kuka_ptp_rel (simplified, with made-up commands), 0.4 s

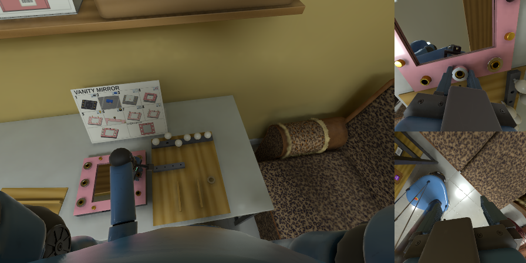R joints 99 -8 117 0 -109 -76, 31 -511 117, 0 0 -100, -40 -92 0, 94. L joints 15 -10 108 0 -93 64, 381 297 58, 9 3 -100, 98 -20 8, 37. Torso joints 772. Base. Camera 98 3 884, 54 3 -84, 5 -100 0

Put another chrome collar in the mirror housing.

R: PTP_REL {A1 0.30, A2 0.07, A3 -0.09, A4 0.09, A5 -0.01, A6 -0.27}
L: PTP_REL {A1 0.26, A2 2.92, A3 -3.16, A4 0.25, A5 -4.99, A6 -0.22}
L: GRIP(27.5)
